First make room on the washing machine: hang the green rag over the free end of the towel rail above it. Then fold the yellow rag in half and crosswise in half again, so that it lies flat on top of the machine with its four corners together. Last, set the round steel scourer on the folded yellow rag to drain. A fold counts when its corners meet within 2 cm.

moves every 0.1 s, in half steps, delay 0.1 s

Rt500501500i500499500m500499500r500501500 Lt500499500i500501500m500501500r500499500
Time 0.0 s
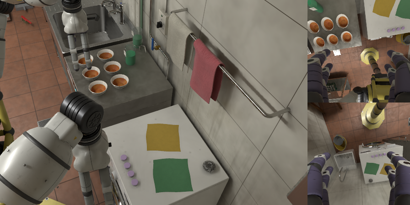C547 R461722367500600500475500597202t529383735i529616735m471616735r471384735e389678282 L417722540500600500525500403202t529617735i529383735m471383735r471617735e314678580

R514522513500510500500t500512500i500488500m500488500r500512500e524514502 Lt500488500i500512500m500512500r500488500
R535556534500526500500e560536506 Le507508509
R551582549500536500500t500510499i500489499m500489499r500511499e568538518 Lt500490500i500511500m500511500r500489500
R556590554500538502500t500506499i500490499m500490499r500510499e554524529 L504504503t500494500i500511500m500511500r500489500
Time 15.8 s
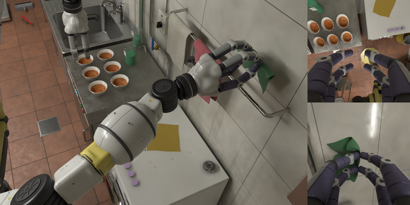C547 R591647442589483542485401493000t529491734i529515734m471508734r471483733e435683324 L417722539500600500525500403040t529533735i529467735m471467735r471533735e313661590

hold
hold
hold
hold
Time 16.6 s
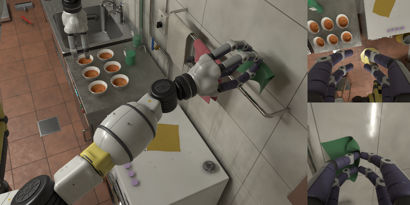C547 R592647442589483542485401493000t529491734i529515734m471508734r471483733e435683324 L417722539500600500525500403040t529533735i529467735m471467735r471533735e313661590

hold
hold
hold
hold
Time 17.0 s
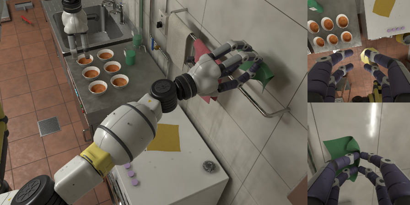C547 R592647442589483542485401493000t529491734i529515734m471508734r471483733e435683324 L417722539500600500525500403040t529533735i529467735m471467735r471533735e313661590

hold
hold
hold
hold
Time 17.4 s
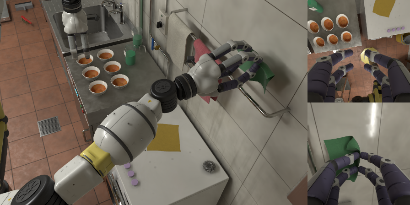C547 R592647442589483542485401493000t529491734i529515734m471508734r471483733e435683324 L417722539500600500525500403040t529533735i529467735m471467735r471533735e313661590

hold
hold
hold
hold
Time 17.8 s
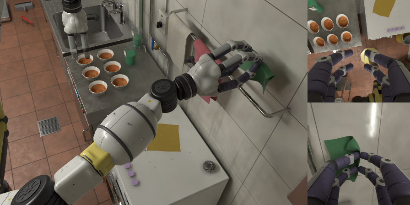C547 R592647442589483542485401493000t529491734i529515734m471508734r471483733e435683324 L417722539500600500525500403040t529533735i529467735m471467735r471533735e313661590

R502534500
R504570503e524540478
R506584501500500502500e522542475
R502578498497500506500e512524478
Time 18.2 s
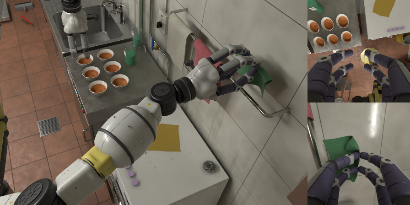C547 R592654442589484542485401493000t529491734i529515734m471508734r471483733e437687322 L417722539500600500525500403040t529533735i529467735m471467735r471533735e313661590

R490566496493500515500e486480487
R481552491490500523500
R474548485490500523500
R472550485
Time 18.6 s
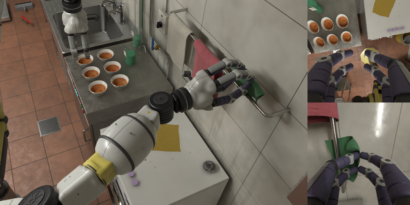C547 R590669441590493542494400497000t529491734i529515734m471508734r471483733e436686318 L417722539500600500525500403040t529533735i529467735m471467735r471533735e313661590

R478552486497500508500e493496470
R481552491e499506471
R483544493e502512474
R487544496e506518479
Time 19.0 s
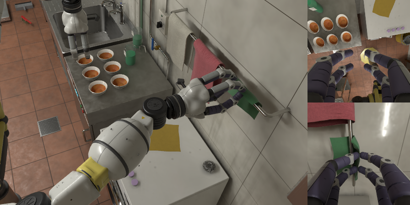C547 R584681438591500542500400500000t529491734i529515734m471508734r471483733e434686310 L417722539500600500525500403040t529533735i529467735m471467735r471533735e313661590

R494528497
hold
hold
hold
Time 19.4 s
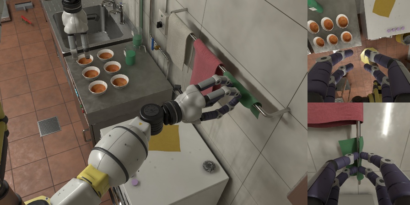C547 R583686438590500543500400500000t529491734i529515734m471508734r471483733e435687309 L417722539500600500525500403040t529533735i529467735m471467735r471533735e313661590

hold
R502502500
R502504500
hold
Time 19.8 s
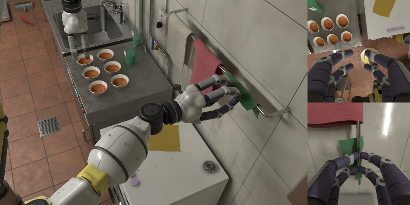C547 R583686438590500543500400500000t529491734i529515734m471508734r471483733e435687309 L417722539500600500525500403040t529533735i529467735m471467735r471533735e313661590

hold
hold
hold
hold
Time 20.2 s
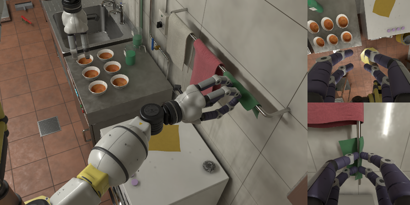C547 R583687438590500543500400500000t529491734i529515734m471508734r471483733e435687309 L417722539500600500525500403040t529533735i529467735m471467735r471533735e313661590

hold
hold
hold
hold
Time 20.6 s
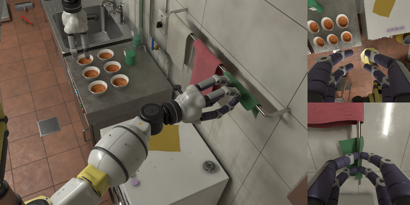C547 R583687438590500543500400500000t529491734i529515734m471508734r471483733e435687309 L417722539500600500525500403040t529533735i529467735m471467735r471533735e313661590

Rt500522488i500467483m500470482r500530485 L533532487500516500500
Rt500499496i500492494m500496494r500507495 L563564474500532500500e562516494
Rt500475500i500527500m500534501r500474501 L580584471500536502500e577520489
Rt500456501i500542502m500549502r500457502 L578578471500536500500e577524489
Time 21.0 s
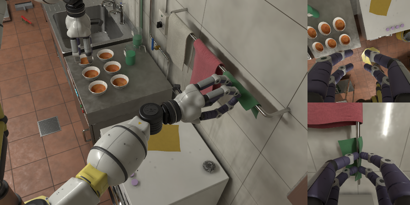C547 R583686438590500543500400500000t529489734i529514733m471509733r471484732e435687309 L423728537500600500513500401040t529533735i529467735m471467735r471533735e320663589

R498498500t500460502i500545503m500549503r500457503 L574576470500538498500e575528490
Rt500474500i500525501m500526500r500477501 L574578468499538496500e573530488
R500502498 L578578469499538496500e571532488
R498502500t500496500m500502500 L578580469499538496500e573536486
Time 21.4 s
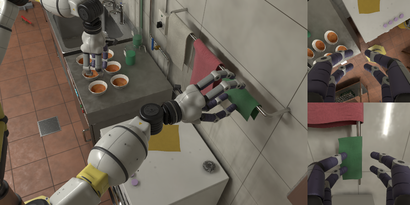C547 R583686438591500543500400500089t529444735i529558735m471559735r471441734e435687309 L439745531498600500486500401040t529533735i529467735m471467735r471533735e337668586

R489502494 L576578470499536496500e572538484
R476506488 L574578470499536496500e568540481
R463508481 L576578468499538496500e568542479
R455514476 L576578468501538496500e569544477
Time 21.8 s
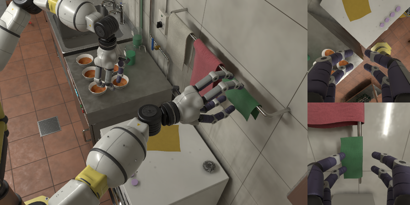C547 R580688436591500542500400500095t529440735i529560735m471561735r471440735e434687304 L458764523498600500456499410040t529533735i529467735m471467735r471533735e358679579

R445522475 L578578469501538496500e567546473
R436530469 L576578470499538496500e566550471
R429542466 L576578470499536494500
R425548463e481518432 L576578470501536494500
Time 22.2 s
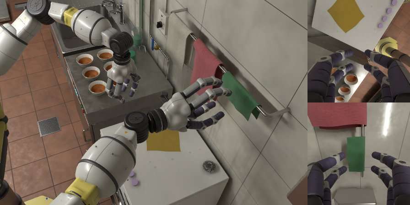C547 R569692431591500542500400500095t529440735i529560735m471561735r471440735e432688295 L472778518498600500434498424040t529533735i529467735m471467735r471533735e371687574

R423552463e481516434 L576578468501536496500
R425550465e480518438 L576580468501538496500
R455532478e488512461 L578578469501538494500
R485514493 L578580471501536494500
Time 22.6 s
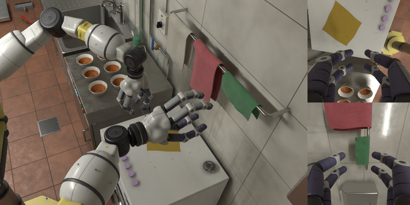C547 R552702423591500542500400500095t529440735i529560735m471561735r471440735e428693281 L488795511498600500416498445040t529533735i529467735m471467735r471533735e385700564

L580580471501536494500
L576580470501536496500
L577578466501538494500
L578578469501538494500
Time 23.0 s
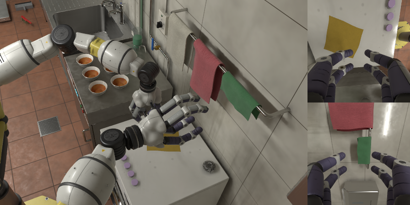C547 R550704423591500542500400500095t529440735i529560735m471561735r471440735e427693279 L506813504497600499404497474040t529533735i529467735m471467735r471533735e401721547

L576578470501536494500
L572574472501534494500
L548550480503522492500
L522518492
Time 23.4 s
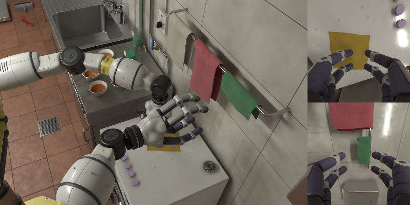C547 R551704423591500542500400500095t529440735i529560735m471561735r471440735e427693279 L520827498497600498400497498040t529533735i529467735m471467735r471533735e409735531

hold
hold
hold
hold
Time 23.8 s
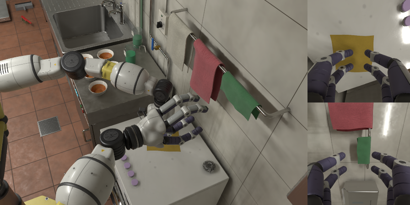C547 R550704422590500543500400500095t529440735i529560735m471561735r471440735e427693279 L522829497500600500400500501040t529533735i529467735m471467735r471533735e409736529

hold
L500500498
L502502498
hold
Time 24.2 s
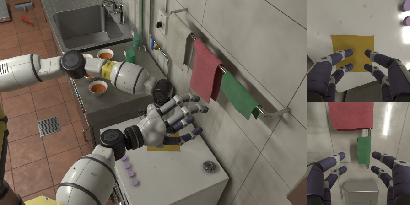C547 R550704422590500543500400500095t529440735i529560735m471561735r471440735e427693279 L523830497500600500400500501040t529533735i529467735m471467735r471533735e409736529

hold
hold
R511536506486494500500t500499500i500502500m500501500r500499500 L497530508500502500500
R525572510469488501500e499494506 L493558515
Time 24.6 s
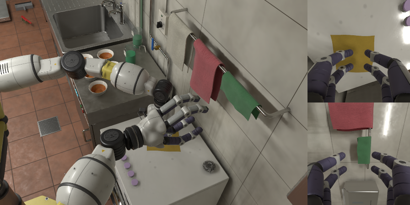C547 R550704423590501543500400501095t529440735i529560735m471561735r471440735e427693279 L523830497500600500400500501040t529533735i529467735m471467735r471533735e409737529

R532590514464486500500i500501500e500488514 L496560513500502500500e499518516
R528588515464484500500t500499500r500499500e499482520 L499538506
R524584512465484502500e505490521 L498522500
R524586512463486502500e510498524 L494522501500498500500
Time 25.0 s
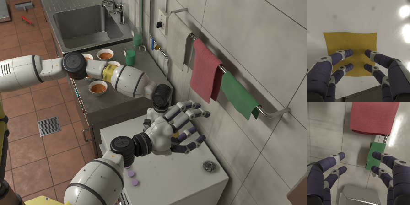C547 R556723426585512551498404527097t529439735i529562735m471561735r471439735e428692283 L522841499500600500400500502040t529533735i529467735m471467735r471533735e409741531

R530590515463486502500e516506525 L478518512500484500500
R528588517463486502500e520510528 L454506523500470500500
R526584517463486504500e521510534 L436506528500464500500t500501500
R527586519463486504500e519504542 L434506527498464500500
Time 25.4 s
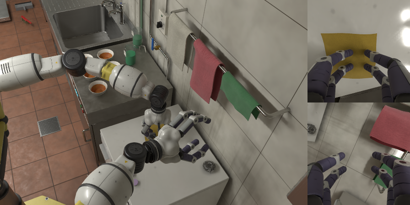C547 R562743429580527554494414551098t529438735i529562735m471561735r471439735e433695288 L516843502501600501401501487038t530531734i529467735m471467735r471532734e406735543

R530588517465486502500e520500550 L437506526498464502500t500503501
R528586517465486502500e521498556 L435506522497464504500t500504501
R526582517465488502500e520500560 L433506511497470504500t500504501r500503501
R528586515463488502500e524510561 L433506503497478504500t500505501
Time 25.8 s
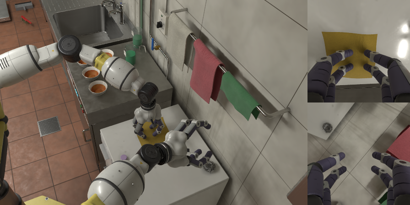C547 R568762433573542554488431571098t529438735i529562735m471561735r471439735e437696300 L502843507501600501408502461039t530531734i529467735m471467735r471531734e398726558

R527584519464486500500e529530554 L433506491497488504500
R528584517463486502500e537554545 L432506480t500503501r500504501
R525588518463486502500e542574542 L430506472
R527588519464488500500e536564551 L430506468r500504501
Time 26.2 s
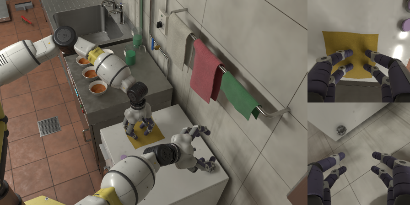C547 R573779436568555549481449584098t529438735i529562735m471561735r471439735e443702307 L490843505501600500411501454041t530534734i529467735m471467735r471531734e394721564

R529590519464488500500e529548568 L428506468r500504501
R529586519466486498500e524538575 L428506468
R527584519466486498500 L430506470r500504502
R528588517464488498500 L428506468r500505502
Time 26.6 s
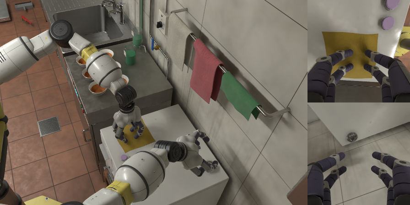C547 R579801440562568539470476592098t529438735i529562735m471561735r471438735e451717325 L474843498501600500411501454041t530534734i529467735m471467735r471532734e389715569

R529586519464488498500 L430506468t500501502e486478508
R525578518466488498500 L430506468
R516550511478494498500 L428506468t500501501
L434504471t500505501i500498500m500498500r500506502
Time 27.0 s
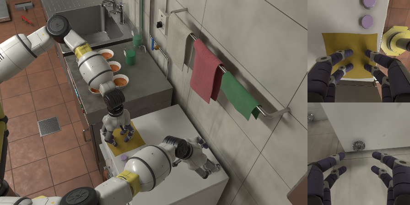C547 R584819443557577527460498591098t529438735i529562735m471561735r471439735e454728341 L459843491501600500411501454039t530532735i529467735m471467735r471533735e386710571

R502496498 L455490480r500507502
L481472491t500505500r500506501e492480499
L487452494500504502500t500500499r500500499
L479446490500508502500t500498499r500497499
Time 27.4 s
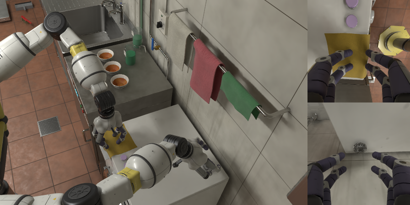C547 R585819443559577525461500592098t529438735i529562735m471561735r471438735e453728341 L452840487501600500411501454046t530537736i529466735m471466735r471539736e384706571

L481462491r500496499
hold
R502502500
hold
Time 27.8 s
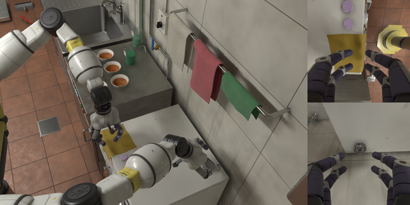C547 R585819443559577525461500592098t529438735i529562735m471561735r471439735e453727341 L449832486501600500410501457044t530535735i529465735m471465735r471535735e381702572

hold
hold
R500500500 L500500500
R500498500 L498498500
